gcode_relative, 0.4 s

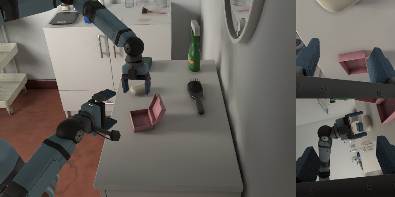R 577 64 158, 50 86 -14, -7 -12 -99, 94. L 636 310 66, 1 -22 -98, 98 -21 5, 80. Camera 782 -760 764, -8 82 -57, 100 6 -5

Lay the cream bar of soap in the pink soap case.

T1 G91 G1 X-0.1 Y-0.3 Z-0.1
T2 G91 G1 X1.0 Y28.2 Z3.1 A4.1 B-1.1 C-16.0 S79.9
